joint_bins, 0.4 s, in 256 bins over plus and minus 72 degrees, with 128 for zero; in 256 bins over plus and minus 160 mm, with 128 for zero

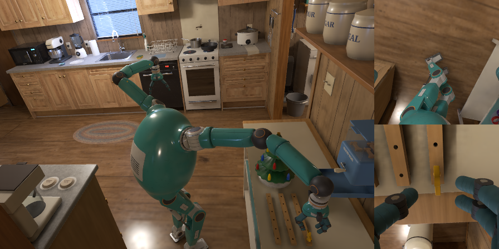R joints 110 79 120 51 65 83 119, 190 -804 101, 0 0 -100, 76 -65 0, 40, tips 0 -29 145, 12 28 147, -12 28 147. L joints 75 146 -54 111 -52 93 -32, 237 524 270, 0 0 -100, 89 -46 0, 126, tips 0 75 145, 12 -74 147, -12 -74 147. Torso joints 435. Base. Camera -457 -1080 1000, 41 74 -53, 83 -55 -12

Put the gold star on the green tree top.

125 129 131 127 128 127 128 77 128 129 128 128 126 128 128 127 128 128 128 128 128 128 128 128 255 128 128 128 128 128 128 128 128 128 128 128 128 128
